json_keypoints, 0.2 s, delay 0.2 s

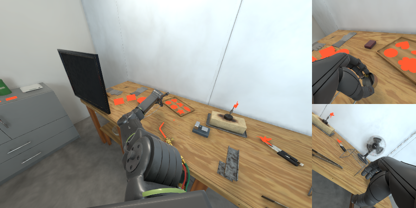R 522 -179 1021, 26 22 -94, 72 60 35, 46, tips 13 10 105, 18 68 105, 3 69 105, -11 69 102, -23 71 92. L 195 836 887, 38 12 -92, 29 -96 0, 25, tips 13 -19 104, 21 -58 105, 5 -56 105, -8 -35 47, -18 -35 43. Base. Head 83 33. Camera 62 90 1381, 10 83 -54, 99 -12 0
{"right": {"points": [490.8, -206.1, 1134.0, 498.6, -199.3, 1009.9, 546.3, -159.5, 1032.8], "thumb": [12.6, 9.8, 104.8], "index": [17.6, 68.4, 105.5], "middle": [3.0, 68.8, 105.3], "ring": [-10.5, 69.3, 102.3], "little": [-23.5, 70.7, 92.0]}, "left": {"points": [148.9, 821.0, 996.7, 201.5, 813.9, 886.7, 188.1, 857.3, 886.9], "thumb": [12.5, -18.9, 104.2], "index": [20.9, -58.0, 105.5], "middle": [4.5, -55.9, 104.9], "ring": [-8.0, -35.4, 47.1], "little": [-18.2, -34.6, 43.0]}, "base": [0.0, 0.0, 0.000], "head": [1.450, 0.575]}

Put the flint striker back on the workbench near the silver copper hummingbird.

{"right": {"points": [490.6, -206.2, 1133.9, 498.5, -199.3, 1009.9, 546.2, -159.4, 1032.9], "thumb": [12.1, 9.3, 104.4], "index": [17.5, 68.0, 105.5], "middle": [3.1, 69.0, 105.8], "ring": [-10.5, 69.5, 102.3], "little": [-23.4, 70.7, 92.0]}, "left": {"points": [109.0, 801.8, 1041.1, 193.0, 808.5, 954.2, 185.1, 838.3, 954.4], "thumb": [15.4, -45.1, 95.4], "index": [18.1, -42.0, 100.5], "middle": [4.3, -43.9, 100.0], "ring": [-8.1, -35.5, 46.9], "little": [-17.6, -33.9, 43.6]}, "base": [-0.2, 0.2, 0.000]}
